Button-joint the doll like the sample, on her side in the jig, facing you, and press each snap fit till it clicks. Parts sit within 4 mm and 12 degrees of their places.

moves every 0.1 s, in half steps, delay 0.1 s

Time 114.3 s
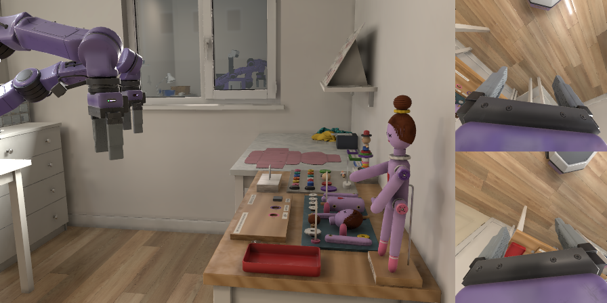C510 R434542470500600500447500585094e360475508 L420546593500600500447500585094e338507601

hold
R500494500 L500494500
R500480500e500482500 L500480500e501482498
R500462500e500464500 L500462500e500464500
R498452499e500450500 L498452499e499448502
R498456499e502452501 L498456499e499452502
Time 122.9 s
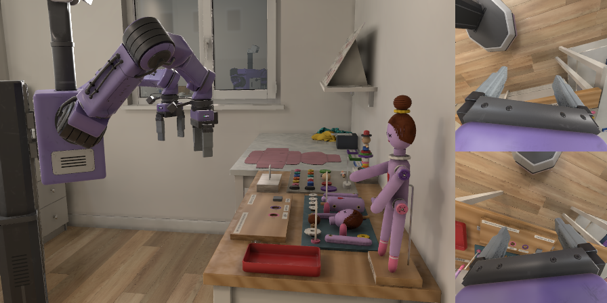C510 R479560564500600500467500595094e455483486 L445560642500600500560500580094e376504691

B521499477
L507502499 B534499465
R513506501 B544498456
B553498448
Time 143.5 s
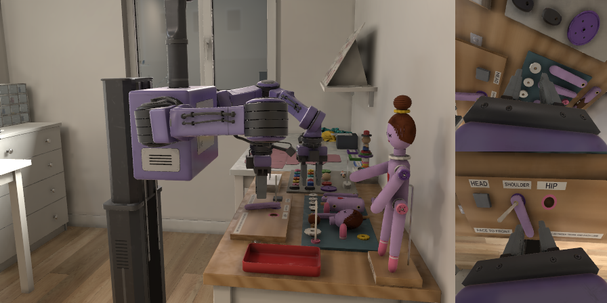C510 R523590557499600505498505400032e518523471 L568595593499600500600501499037e538521669

R544434417496582505500
R547466409496588505500 L500500500
R551486405496592505500
R553496401497596503500e444486449
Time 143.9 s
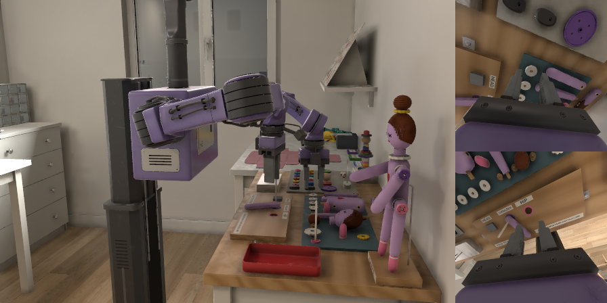C510 R530577543499600504451503413032e508512460 L569597594500600500600500498037e538522669

R551498400495596502500e448492455
R551500400495596502500e452494461
R550500402496594500500e455492469
R552496403496596500500e458492472
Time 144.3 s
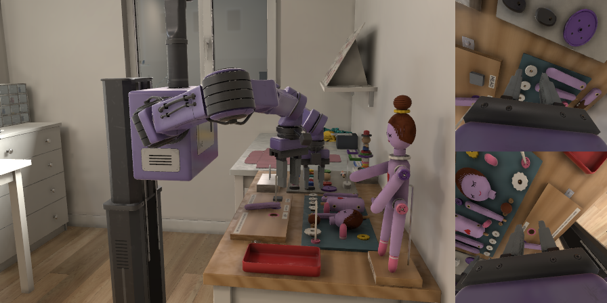C510 R540576525499600503410500455032e498510452 L569597594500600500600500498037e538522669

R551492405496594500500e465490480
R546490411497586501500e472492485
R541494424497574501500e479494488
R528502447498550499500
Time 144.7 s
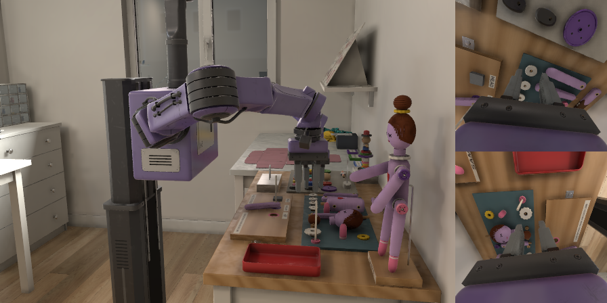C510 R549575508500600501401500512032e491509447 L569597594500600500600500498037e538522669

R516506470498528499500
R506506487498512499500
hold
hold
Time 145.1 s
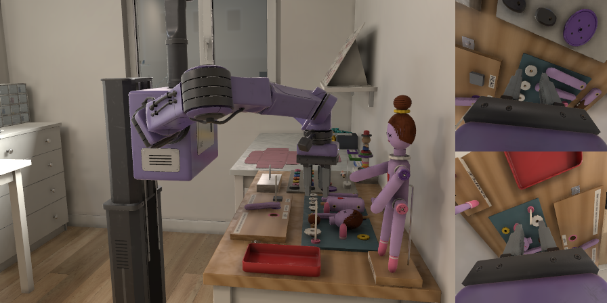C510 R553576500500600500407500536032e489509446 L569597594500600500600500498037e538522669

R499502502500498500489 L500502500
R499510502 L500508500
R499520502 L502516501
R500542500 L502528501
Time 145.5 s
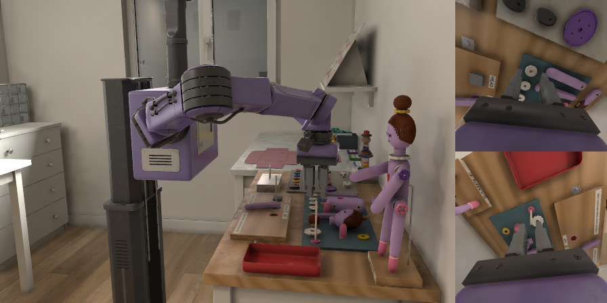C510 R553577500500600500407500536021e489509446 L569598594500600500600500498037e538522669

R500560500 L500534500
R500576500 L499530502
R500580500e515534500 L500520500
R500576500e515536500
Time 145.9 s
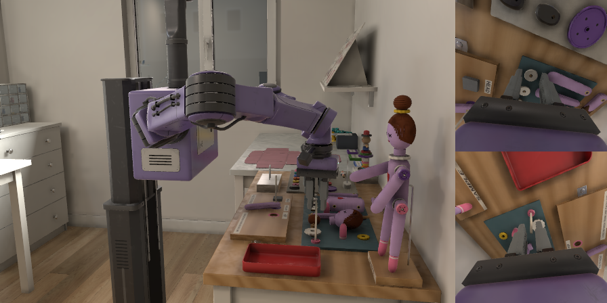C510 R553586500500600500407500536021e491512446 L570603594500600500600500498037e539524668

R500568500e514530502
R500548500e510518502
R500528500e504512500
R500510500 Le499504502
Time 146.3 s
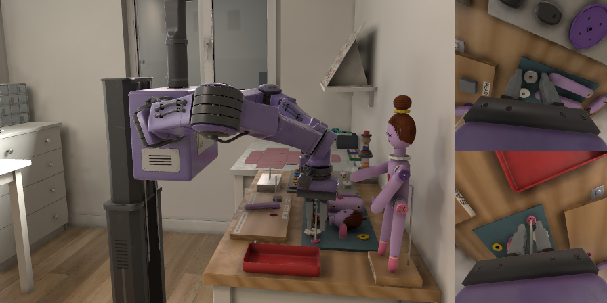C510 R553599500500600500407499536021e494517447 L570604594500600500600500498037e539525668

hold
hold
L500500500
hold
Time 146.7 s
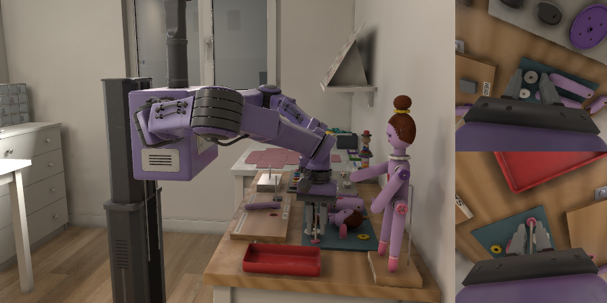C510 R553600500500600500407500536021e494518446 L570604594500600500600500498037e539525668

R500500500500500500479
hold
hold
hold
R500498500
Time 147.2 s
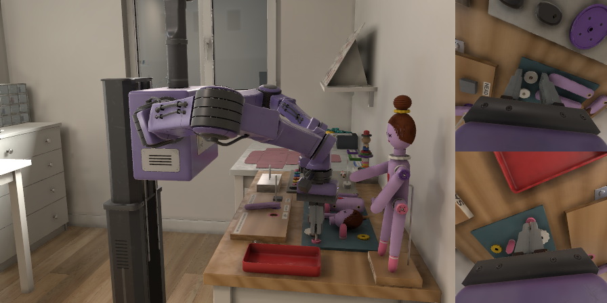C510 R553600500500600500407500536004e494518446 L570604594500600500600500498037e539525668

R500490500
R498478504
R493462516
R483454538500498500500
R470462572500494500500
